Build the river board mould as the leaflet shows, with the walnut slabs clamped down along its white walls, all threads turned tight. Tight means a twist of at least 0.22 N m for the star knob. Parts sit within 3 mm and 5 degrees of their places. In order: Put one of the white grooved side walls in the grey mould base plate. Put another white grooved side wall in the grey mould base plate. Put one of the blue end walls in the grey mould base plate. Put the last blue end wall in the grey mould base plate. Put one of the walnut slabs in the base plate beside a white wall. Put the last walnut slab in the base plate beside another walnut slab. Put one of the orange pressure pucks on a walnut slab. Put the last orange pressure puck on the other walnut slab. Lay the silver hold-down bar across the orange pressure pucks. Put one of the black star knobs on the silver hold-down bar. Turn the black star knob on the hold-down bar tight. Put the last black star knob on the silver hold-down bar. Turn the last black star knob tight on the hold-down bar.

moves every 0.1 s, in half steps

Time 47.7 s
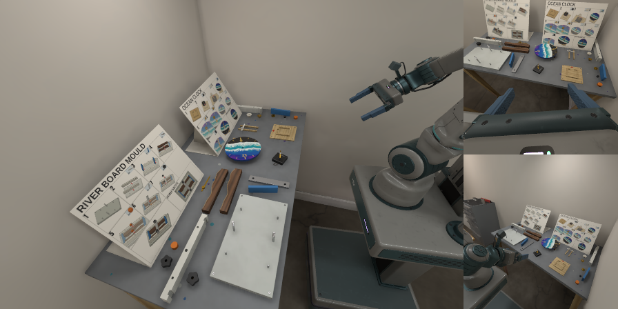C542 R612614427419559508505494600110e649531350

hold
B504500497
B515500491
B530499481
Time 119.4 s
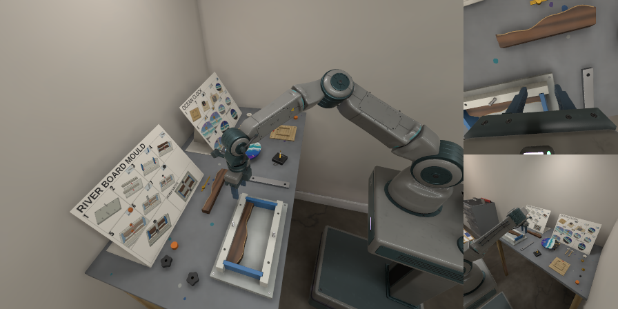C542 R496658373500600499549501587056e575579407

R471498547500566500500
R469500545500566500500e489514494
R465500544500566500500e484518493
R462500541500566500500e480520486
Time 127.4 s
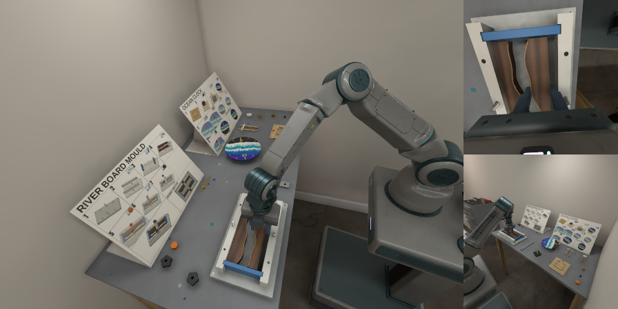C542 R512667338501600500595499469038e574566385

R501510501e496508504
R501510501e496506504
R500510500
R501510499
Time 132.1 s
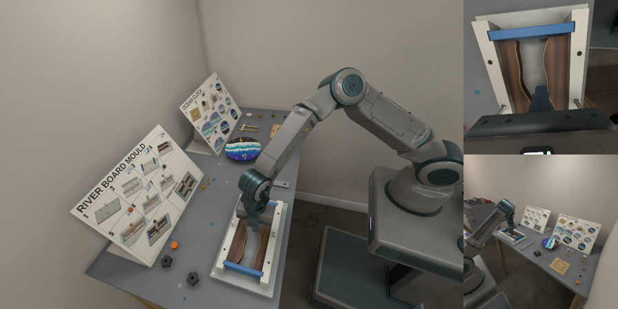C542 R508670340501600500595499468000e571570385

hold
hold
R500476500
R501450501
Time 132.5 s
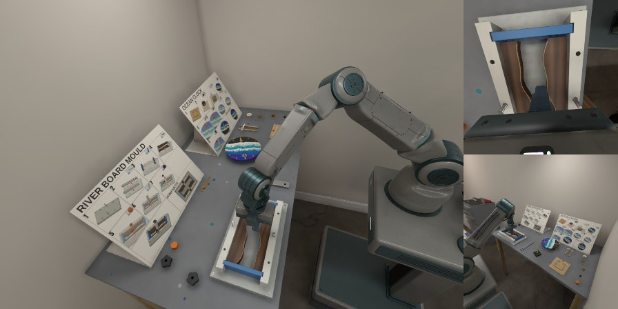C542 R508667340501600500595499468000e572569386

R506436514503498500500
R514442531504496499540
R527458561508492497540
R541474589514490497535e544466535
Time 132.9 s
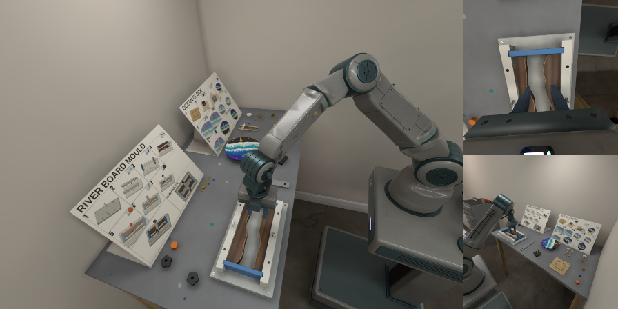C542 R512656349502600504596500472047e578562388

R550484603516488496500
R551486607517488494500
R551486607518488496500
R551486607518488496500
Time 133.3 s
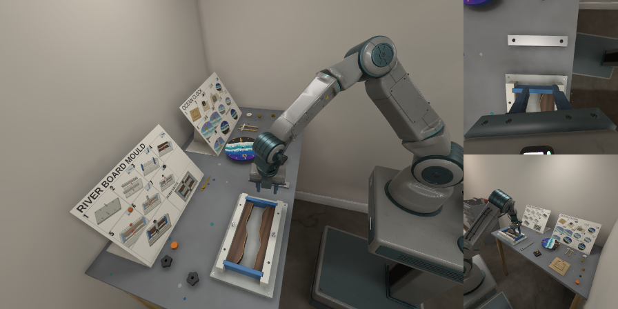C542 R523653370503599516598500480047e589554395

R551488607517486497500
R550490609517486497500e557472519
R551492607518488496500e555474518
R550492609520488497500e552476512
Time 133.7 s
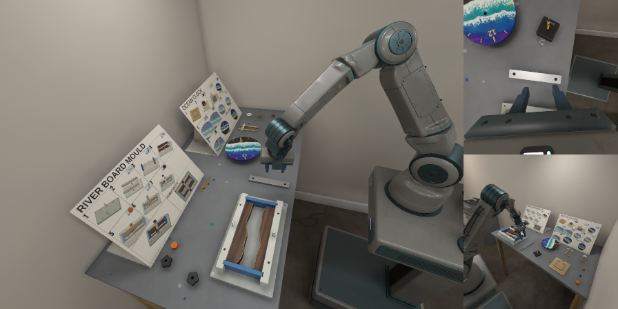C542 R533651393504596528599499489047e601548398

R550494609518488498500e551476508
R550496609518488498500e550478507
R550498609518488498500
R550498609518488498500
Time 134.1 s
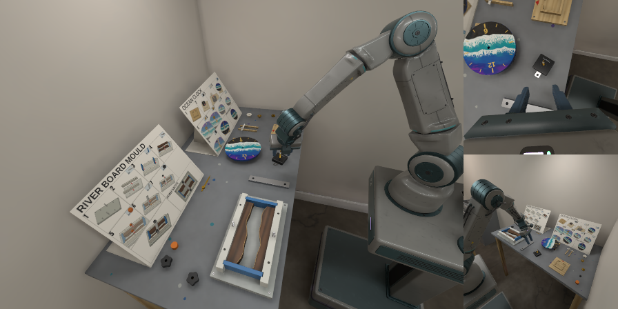C542 R543651415501592540600500498047e611544400

R551498607517488500500
R551496607517488500500
R549496607518488501500e540490505
R549496607518488501500
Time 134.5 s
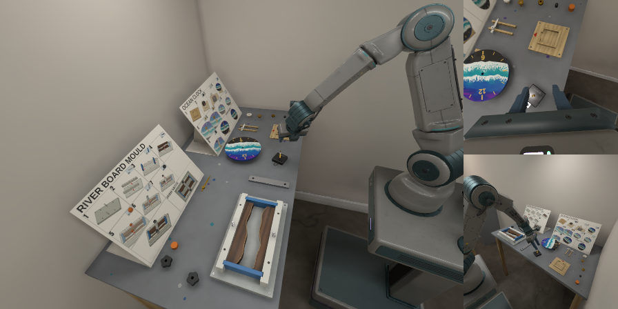C542 R553650437496586551600500507047e619541400

R550498609518488501500
R549498607518486501500
R549500604518486501500
R549504607517488503500e527504524
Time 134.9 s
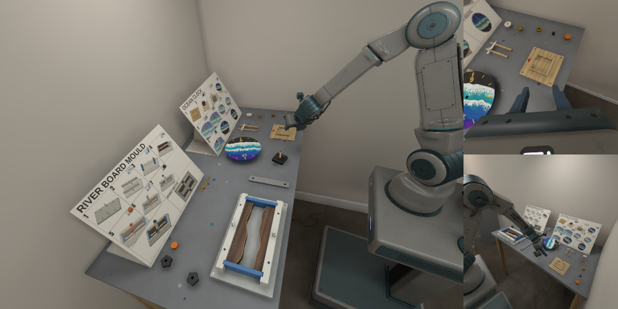C542 R563650459490579560599499516047e625540402

R549506607518488504500e528510534
R550510606518488504500
R549512604517488503500
R549516604517488503500
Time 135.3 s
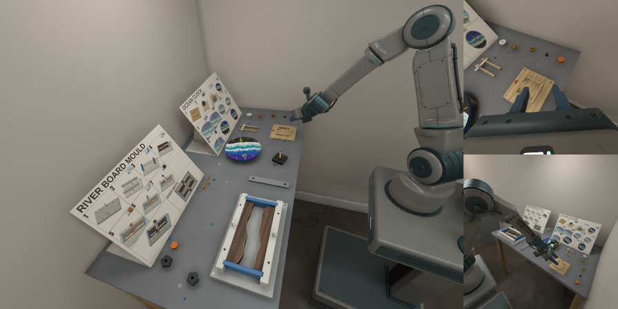C542 R573652480483572568597499525047e631543410

R547518606517488506500
R549520604517488506500
R547518600517488506500e567550569
R543520593517488506500e570554566
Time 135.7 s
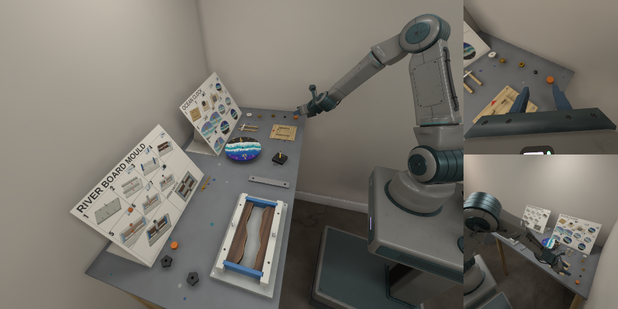C542 R582657501474563573594500533047e641551422

R533524569513492504500e555550555
R517526540507494504500e533540541
R504518516e517524523
Re506510508
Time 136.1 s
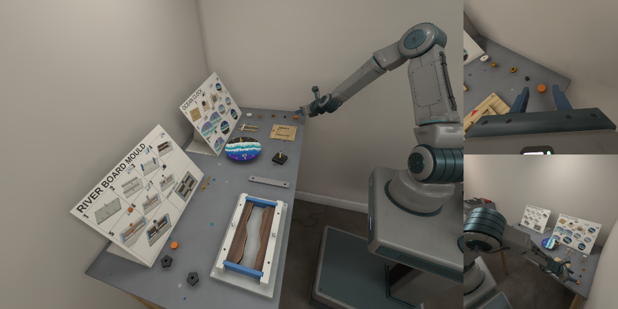C542 R586661509470559575593500537047e649559431

hold
hold
R500500500
R500504503
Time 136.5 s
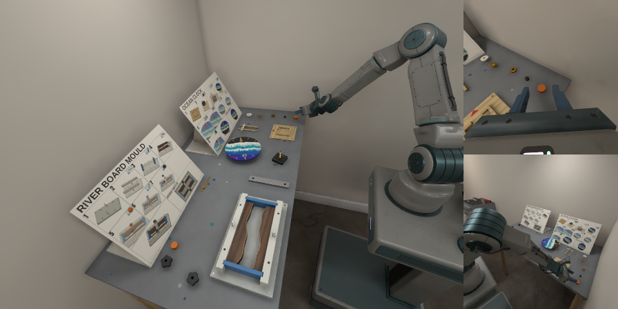C542 R586661509470559575593500537047e649559431

R496522513501500499500
R490542524
R487552530500500497500
R487546530
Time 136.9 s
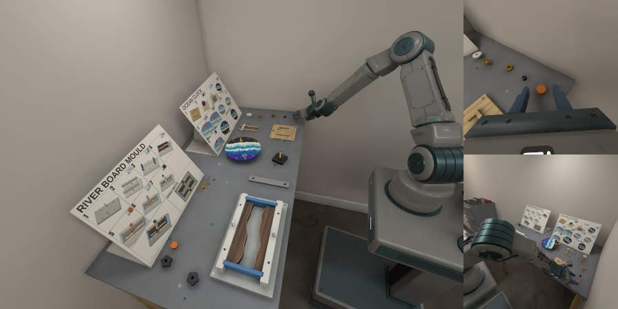C542 R584669514471559575593499537047e647565437

R490536527
R492528523
R494516514
R499506504
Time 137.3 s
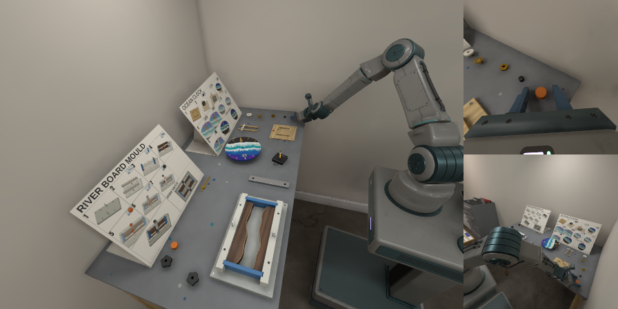C542 R582674518471559575593499537047e645572441

hold
R501500499500500500460
R500500500500500500460
R500500500500500500464
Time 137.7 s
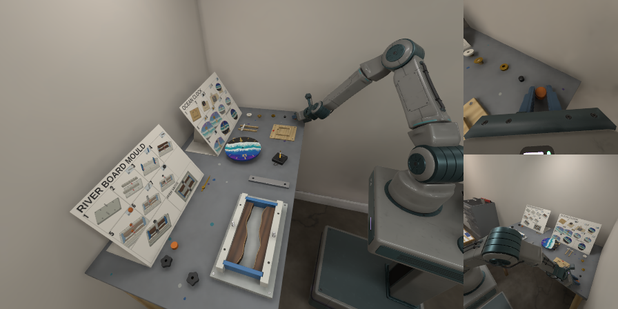C542 R582674518471559575593499537022e646572441

hold
hold
hold
R500476500
R499454499
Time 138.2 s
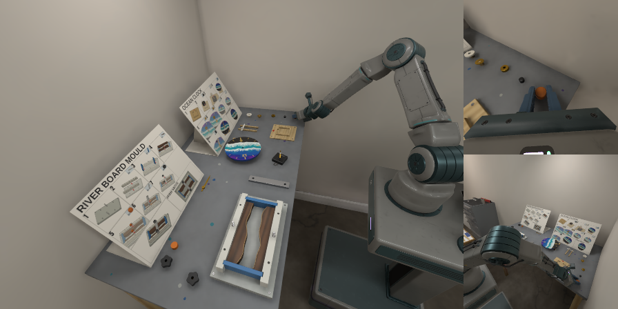C542 R582671518471559575593499537022e646571441

R491442486500498500500
R483448469500496500500
R470454442500492500500
R459460417500488500500
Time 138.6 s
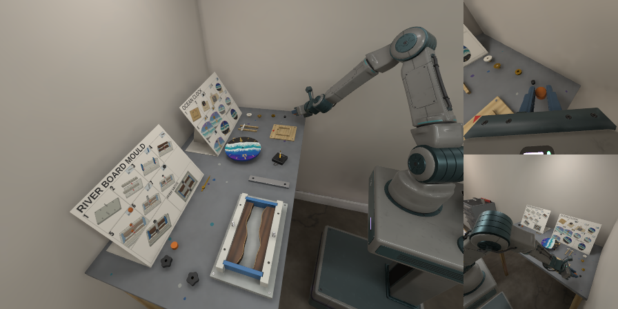C542 R578661509468559574591499540022e644561433

R450464403500486500500
R447464400500484500500
R447466400500484500500
R449468398500486500500
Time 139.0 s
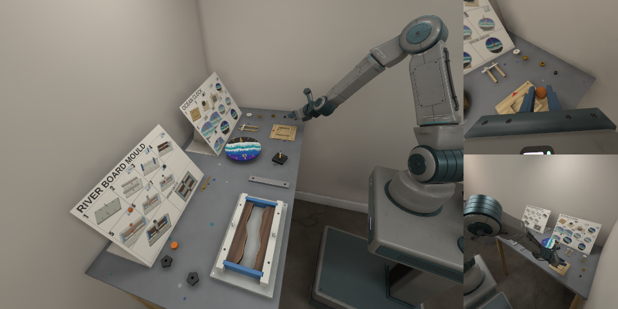C542 R568654489460559571587499550022e642552424

R447472397500486500500
R446476396500484500500
R446482396499484501500
R447486394499484501500
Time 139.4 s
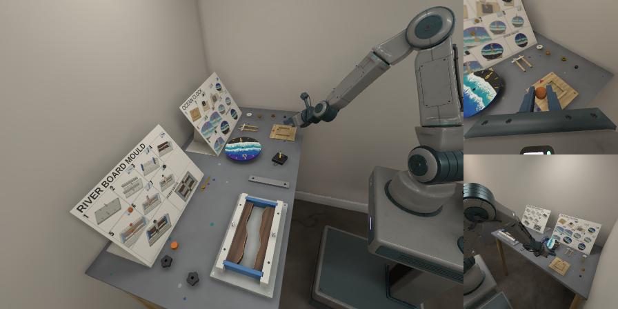C542 R557649467453559566581499559022e638546416

R447490394500486500500
R446494393500486500500
R446498393499484499500
R447500394499484499500
